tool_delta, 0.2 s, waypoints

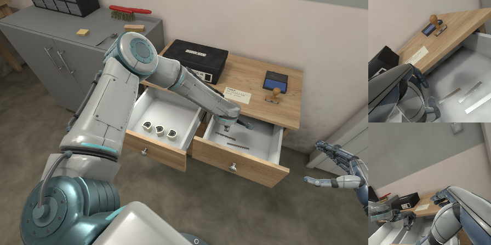R 355 467 223, -74 40 54, 50 -21 84, 93, tips 15 -10 122, 21 103 119, 4 105 123, -13 105 119, -28 101 98. L 193 654 485, 1 100 1, -39 2 -92, 7, tips 17 -29 104, 18 -67 105, 7 -36 87, -9 -32 78, -18 -32 70. Camera 817, 0 80 60, 100 0 0

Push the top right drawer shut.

R500500500 L502533474510500501501t500501500i500501500m500500500r500500500l501500500
